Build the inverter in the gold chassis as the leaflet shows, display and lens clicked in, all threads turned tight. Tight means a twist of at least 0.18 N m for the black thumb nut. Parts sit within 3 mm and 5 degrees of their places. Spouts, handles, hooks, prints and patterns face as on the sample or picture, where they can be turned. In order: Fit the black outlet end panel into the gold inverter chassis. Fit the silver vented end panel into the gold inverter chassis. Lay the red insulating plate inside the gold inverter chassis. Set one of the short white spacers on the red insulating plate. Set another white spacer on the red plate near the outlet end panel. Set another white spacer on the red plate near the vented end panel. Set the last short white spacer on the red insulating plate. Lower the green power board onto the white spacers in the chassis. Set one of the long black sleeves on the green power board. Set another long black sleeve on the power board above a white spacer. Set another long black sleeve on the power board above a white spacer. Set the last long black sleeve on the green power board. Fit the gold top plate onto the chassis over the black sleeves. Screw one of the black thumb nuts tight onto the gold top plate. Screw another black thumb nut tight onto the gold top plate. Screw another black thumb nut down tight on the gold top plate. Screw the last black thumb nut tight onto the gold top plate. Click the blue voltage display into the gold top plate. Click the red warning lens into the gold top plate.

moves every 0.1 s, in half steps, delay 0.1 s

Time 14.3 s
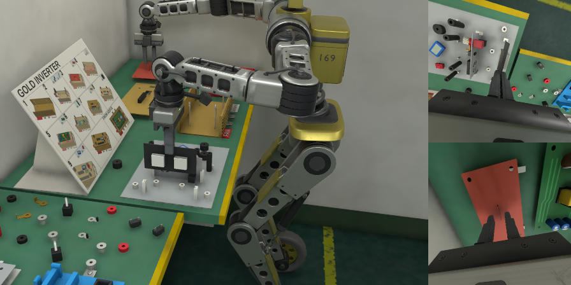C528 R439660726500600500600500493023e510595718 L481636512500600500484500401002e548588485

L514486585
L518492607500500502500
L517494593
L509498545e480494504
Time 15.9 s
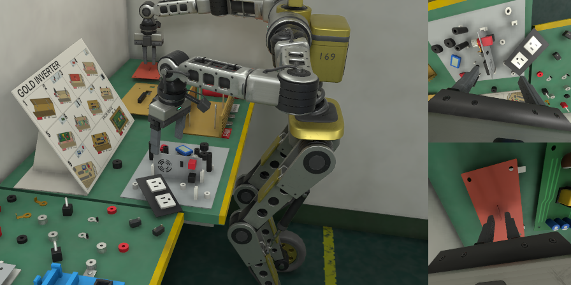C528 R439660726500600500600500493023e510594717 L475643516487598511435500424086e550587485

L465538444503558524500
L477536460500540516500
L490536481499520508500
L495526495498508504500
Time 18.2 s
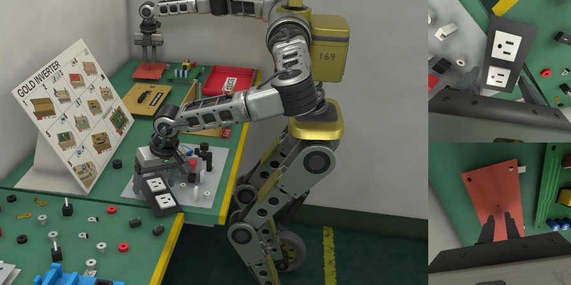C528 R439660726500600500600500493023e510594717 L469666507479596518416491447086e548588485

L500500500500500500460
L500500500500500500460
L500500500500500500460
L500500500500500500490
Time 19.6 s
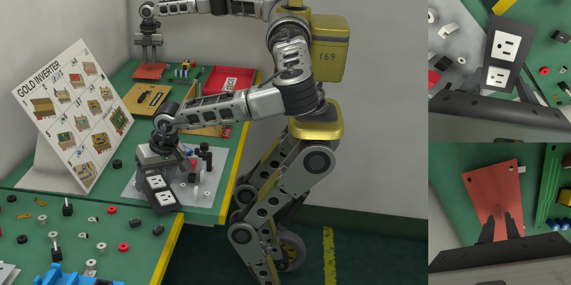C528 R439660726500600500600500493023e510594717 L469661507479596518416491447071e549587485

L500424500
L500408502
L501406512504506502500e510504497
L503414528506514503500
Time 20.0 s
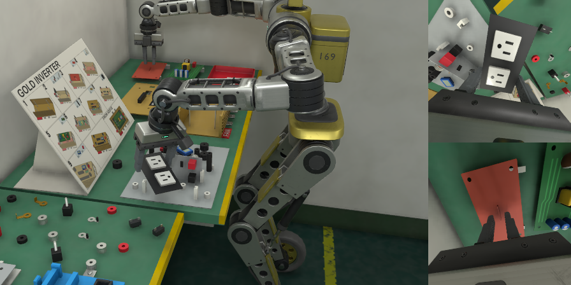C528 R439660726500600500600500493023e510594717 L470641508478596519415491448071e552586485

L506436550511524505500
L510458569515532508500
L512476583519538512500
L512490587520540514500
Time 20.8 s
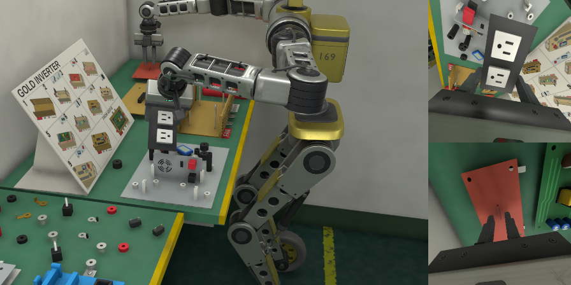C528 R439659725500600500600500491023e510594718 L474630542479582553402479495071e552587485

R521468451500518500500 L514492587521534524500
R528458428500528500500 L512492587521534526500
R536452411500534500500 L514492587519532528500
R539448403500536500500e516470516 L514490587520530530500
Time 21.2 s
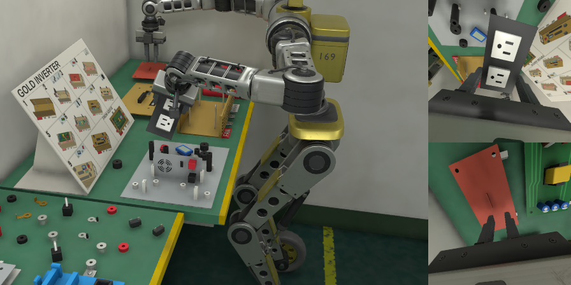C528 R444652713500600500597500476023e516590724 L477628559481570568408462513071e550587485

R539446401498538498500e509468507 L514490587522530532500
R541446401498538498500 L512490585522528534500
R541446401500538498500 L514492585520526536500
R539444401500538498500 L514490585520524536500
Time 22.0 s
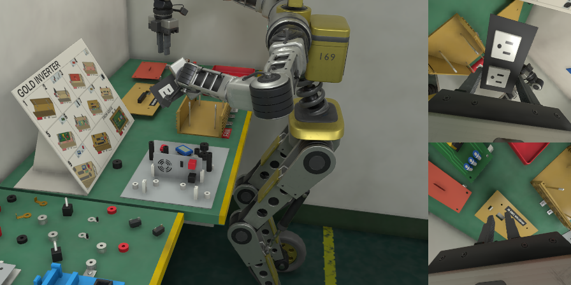C528 R461629670500600500569500428023e512577719 L483624597483534592449417522071e532592489

R539448403500538498500 L512490583521514542500e441550527
R539448401500538500500 L514490583521512542500e450578534
R539446401500538500500 L513488581523508542500
R539446403498538500500 L513488577523506540500
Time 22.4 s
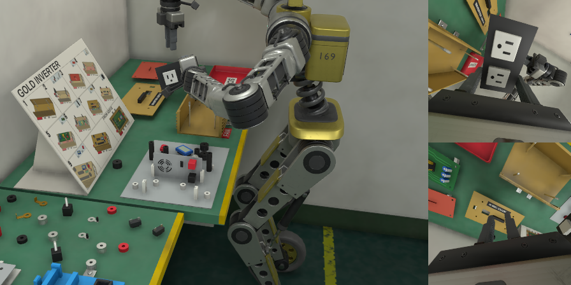C528 R471616646500600501543501410023e506569708 L486622617485512598482402509071e520608496

R538448407498536500500 L509492559518504532500
R536452411500534498500 L507494540510502521500
R528466428500528498500 L502498520505500511500e498532518
R520484449498520500500 L501502506e505520507
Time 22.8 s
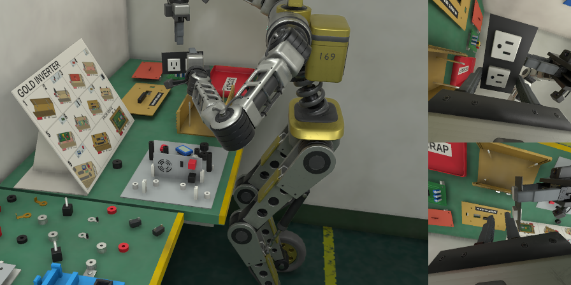C528 R479606627501600501520501402023e502561694 L488621626486500599500400500071e517620503

R511506473498512500500 Le506510501
R505518487
R502516496 L500500500
R500508500
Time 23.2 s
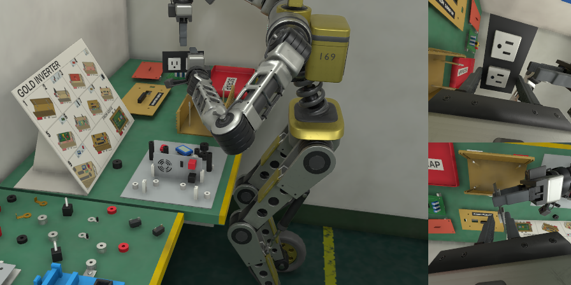C528 R480608623500600500514500401023e501561692 L488621627486500599500400500071e518622503

hold
hold
hold
R500516500500502500500
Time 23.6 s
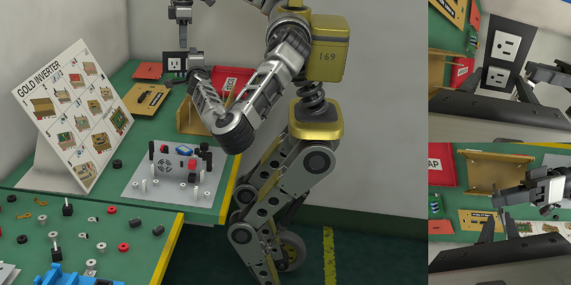C528 R480608623500600500514500401023e501561692 L488621627486500599500400500071e518622504

R502534498500504502500e498506500
R502540498
R500534500
R500522500
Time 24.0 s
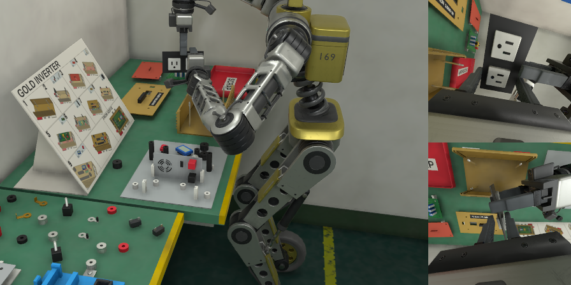C528 R480616623499600500513500401023e500564692 L488621627486500599500400500071e518622503

R500508500
hold
R500500500500500500477
hold
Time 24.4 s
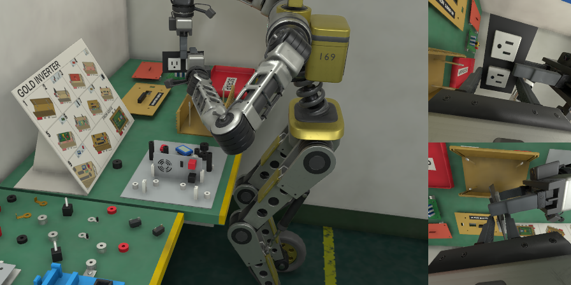C528 R480617623500600500513500401011e500564692 L488621627486500599500400500071e518622503

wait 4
L500500500500500500516
hold
hold
hold
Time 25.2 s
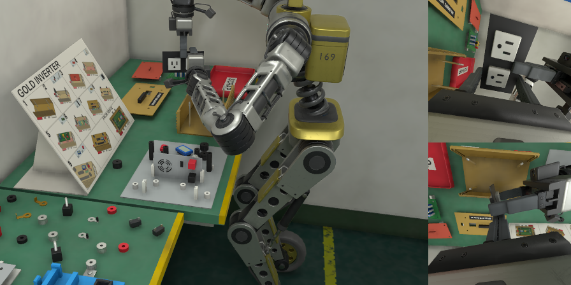C528 R481617623500600500513500401001e500564692 L488621627487500599500400500071e518622504

hold
hold
hold
R500498500
L501500492
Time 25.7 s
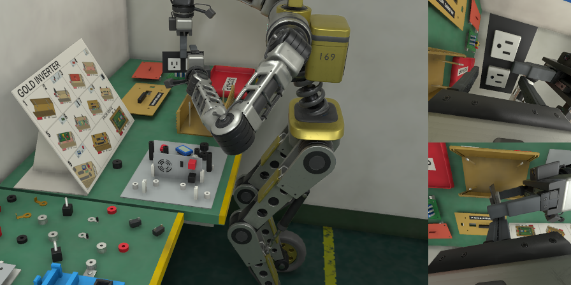C528 R480617623500600500513500401001e500564692 L488621627486500599500400500087e518622504

L503500477e531510488
L506500461e554516480
L506502447498500500500e567512474
L504504433490500501500e564486464
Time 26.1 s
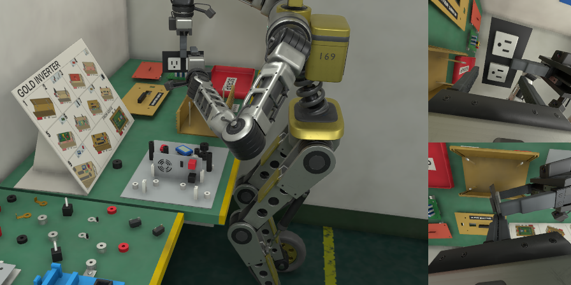C528 R480617623500600500513500401001e500564692 L489621619486500599500400500087e528624499

L501508423476500501500e551448454
R502500504500492500500 L498512416462500502500e536406449
R507502509500476500500 L495516406450502502500
R514506518500456500500 L492516396442504501500
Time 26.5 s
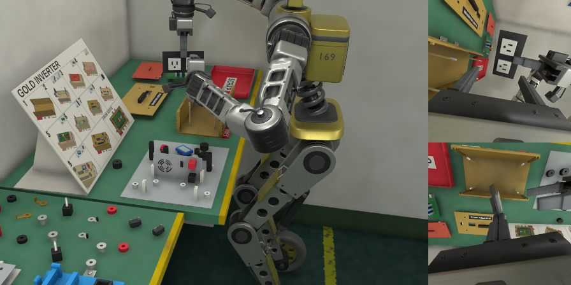C528 R481617624500600500521500402001e500565694 L488624600487526596501404527087e537605489

R519510526500438500500 L491516392440506503500
R524512531502428502500 L491516390440506503460
R524512531502424502500e510512533 L491516388442506501460
R524512529502424500500e512512533 L491514386441506499460e524440501
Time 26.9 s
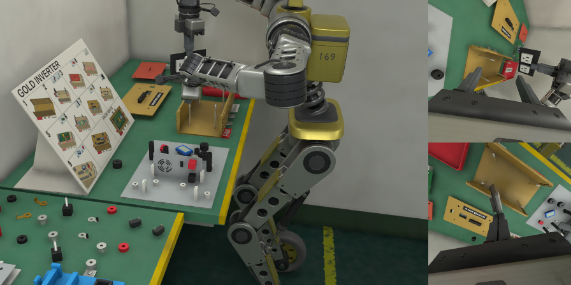C528 R486620631499600500571501430001e502568700 L487628573491569572505428570035e544579486

R524512529502424500500e512516533 L491514384439508499475
R524510531502424500500e512520533 L490512382439508499500
R524510531502424502500e514518533 L492512382441510497500
R524512531502424502500e516516532 L492510382441510497500e497466508
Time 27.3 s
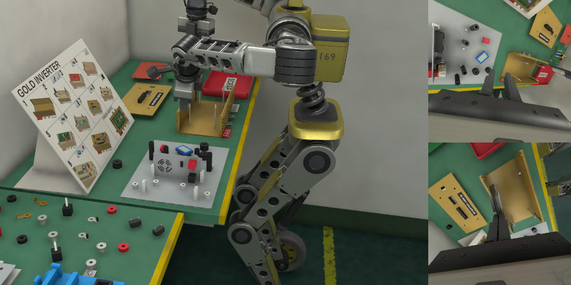C528 R491622637498600500596502473001e505572707 L485630552495591540509460591022e546572487

R522512530502424500500e516516532 L493510384443510497500e495462511
R522510532502424500500 L494514400449508496500e489466511
R524510531502422500500 L495528426461506496500e485480508
R524510529502422500500 L496548452475504497500e484498502
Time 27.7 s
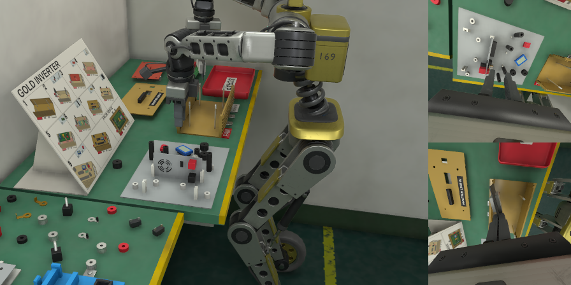C528 R496624644497600500595503530001e509576715 L484633531499600505515495599022e544565489

R524512529502424502500 L499568476e482518498
R524512531504424502500 L499568492e481528496
R524510531504424500500 L500552498498500500500
R524510531504424500500 L500532500
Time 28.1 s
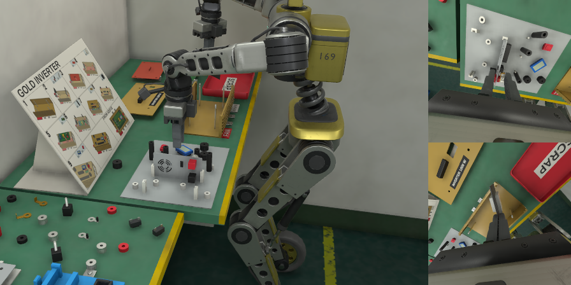C528 R501627650496600501563502577001e514580721 L484647527500600500515500599022e541569489

R524512529504424502500 L500514502
R521516526502434502500 L500504500
R514522518502454500500 L500502500
R507530511502474500500
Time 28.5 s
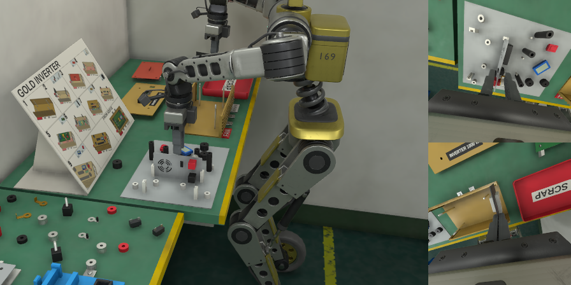C528 R506631656495600501521500598001e519584727 L484649528500600500515500599022e540571488

R502536504500488500500
R500530500
R500516500
hold
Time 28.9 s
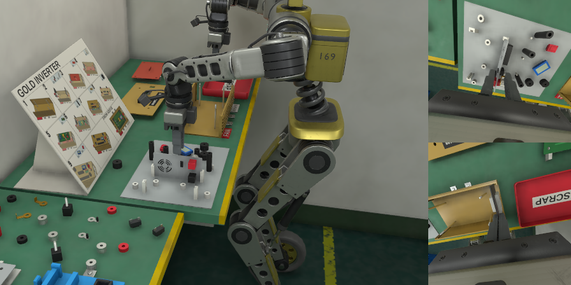C528 R506637657495600500516500599001e520587727 L484649528500600500515500599022e540571488

R500500500
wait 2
R504494500502504500500
R506490499502506498500
R504492498
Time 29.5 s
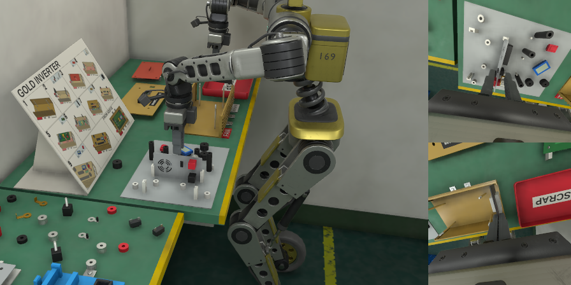C528 R506636656496600501518500598001e519587727 L484649528500600500515500599022e540571488

hold
R500502500
hold
hold
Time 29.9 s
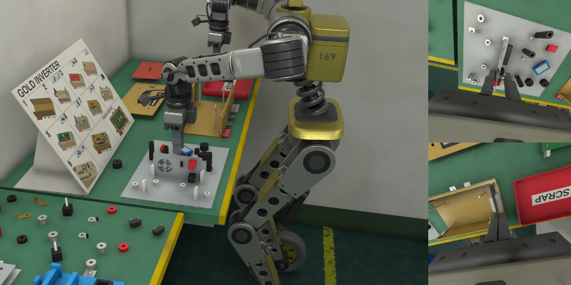C528 R507636656496600501519500598001e519587727 L484649528500600500515500599022e540571488

hold
R500504500
R500508500500498500500
R500510500
R500508500
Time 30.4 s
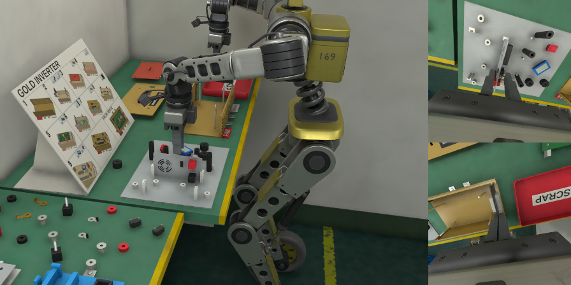C528 R507637656496600501518499598001e519588727 L484649528500600500515500599022e540571488

R502506500
R504504500500500498500
R502504500500500496500
R498506500499500494500
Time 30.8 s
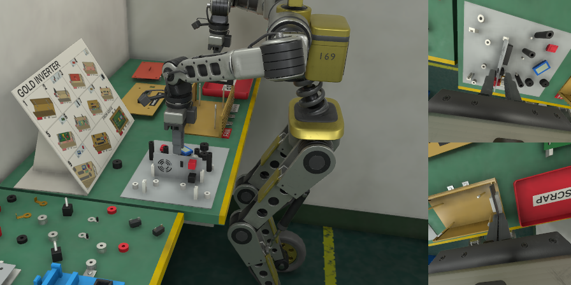C528 R507638656498600501518499598001e519588727 L484649527500600500515500599022e540571488

R496510500499500494500
R496514500499500494500
hold
hold
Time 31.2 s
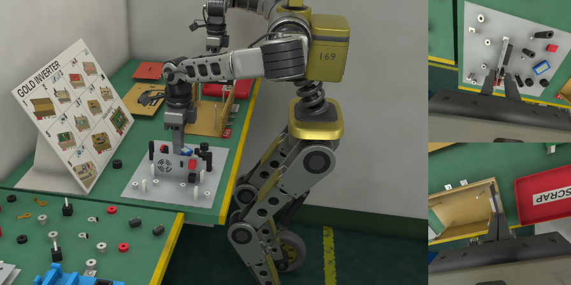C528 R506639656503600500517499598001e519589727 L484649527500600500515500599022e540571488

hold
R500502500
R500494500
R500484500e502484502
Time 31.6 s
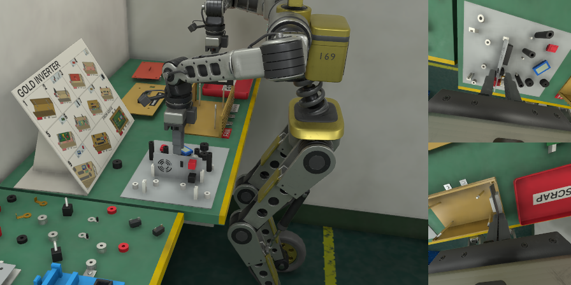C528 R506639656503600500517499598001e519589727 L484649528500600500515500599022e540571488

R500478500500500504500
R500484500501500508500
R500492500501500510500
R502500500
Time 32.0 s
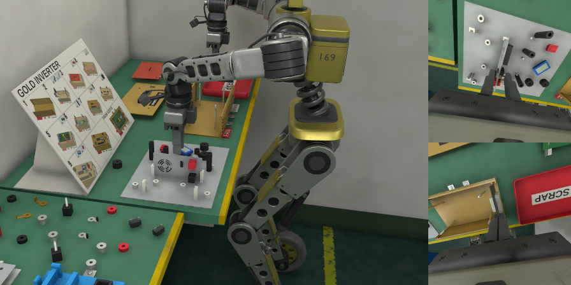C528 R506636656498600501517499598001e519586727 L484649528500600500515500599022e540571488

R500502500500500502500
R500502500
hold
hold
R500504500
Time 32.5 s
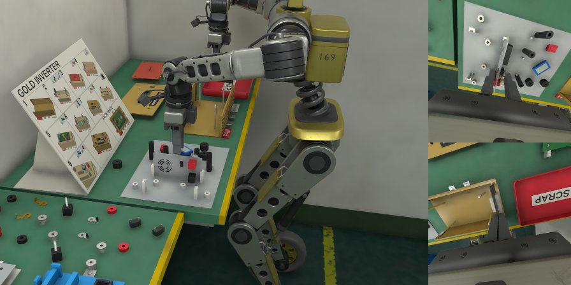C528 R507636656497600501517499598001e519586727 L484649527500600500515500599022e540571488

R500508500502498502500
R500508500
R502506500500500500500
R504506500
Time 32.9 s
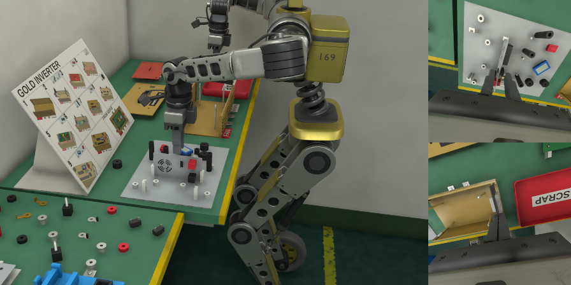C528 R507638656496600502517499599001e519587727 L484649527500600500515500599022e540571488

R504506500
R502504500500500496500
R498508500499500494500
R496512500499500494500
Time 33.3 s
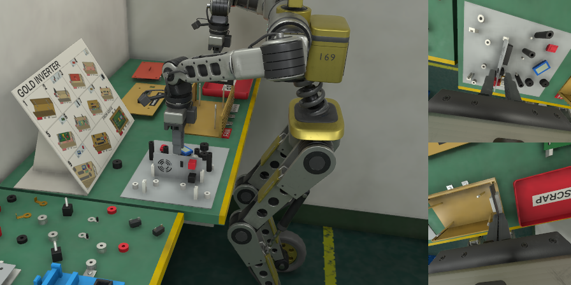C528 R507639656498600501517499599001e519588727 L484649527500600500515500599022e540571488

R494514501500500496500
R496514500
R498512500500500502500
hold
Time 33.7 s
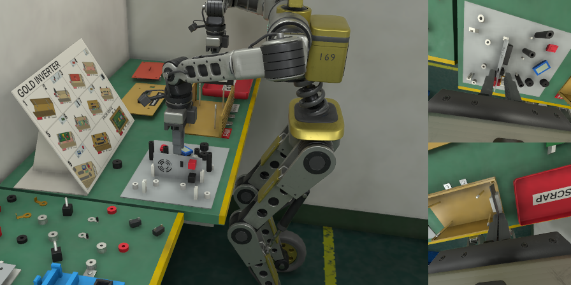C528 R506639656503600501517499599001e519588727 L484649527500600500515500599022e540571488

hold
R500498500
R500486500501500506500
R500480500501500510500
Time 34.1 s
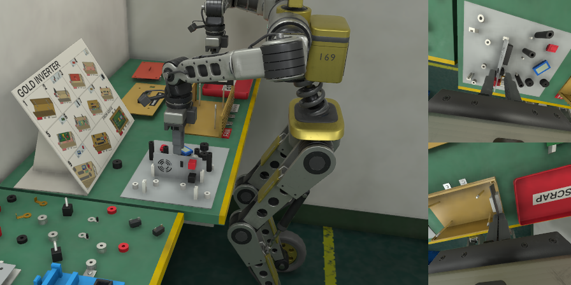C528 R506639656503600501517499599001e519588727 L484649528500600500515500599022e540571488

R500482500501500512500
R500492500501500510500
hold
hold
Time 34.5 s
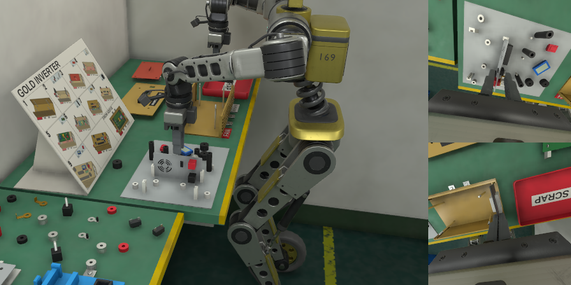C528 R507636656496600502517499599001e519586727 L484649528500600500515500599022e540571488

hold
hold
R500504500
R502506500500502498500
R502508500
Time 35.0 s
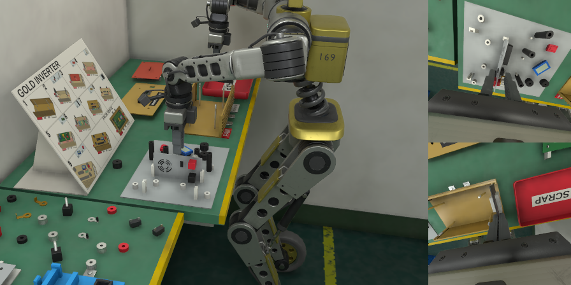C528 R507637656497600502517499599001e519587727 L484649527500600500515500599022e540571488

R502508500
R502506500
R504504500
R502504500500500496500
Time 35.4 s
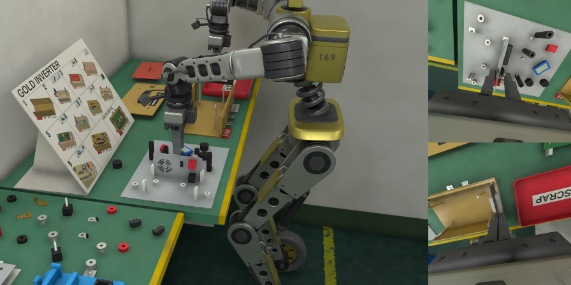C528 R507638656497600502517499598001e519588727 L484649527500600500515500599022e540571488

R500506500499500494500
R496510500499500494500
R496514500500500496500
R496512500500500498500
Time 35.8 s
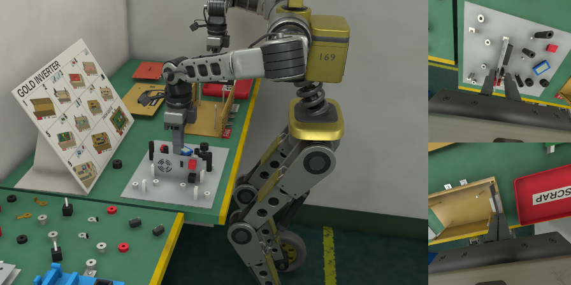C528 R507639656502600501517499598001e519589727 L484649527500600500515500599022e540571488

hold
hold
hold
R500498500
R500486500501500506500
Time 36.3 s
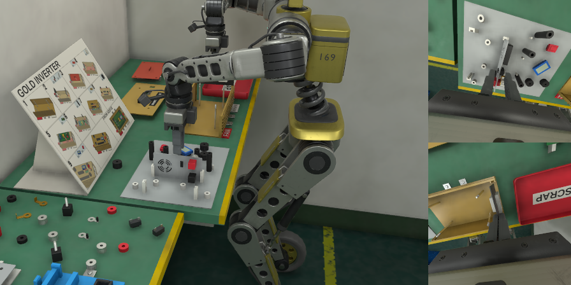C528 R507639656504600501517499598001e519589727 L484649528500600500515500599022e540571488

R500480500501500510500
R500482500501500512500
hold
R500498500
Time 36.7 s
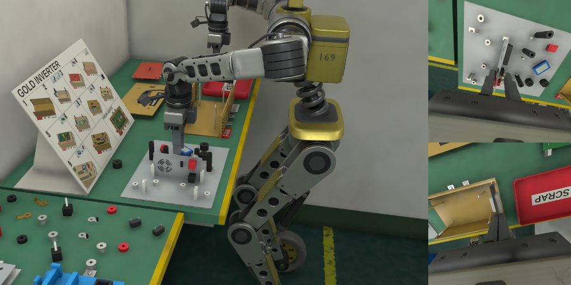C528 R507636656497600501517499599001e519587727 L484649528500600500515500599022e540571488

hold
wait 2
R498504500500500502500
R496508500
R498508500
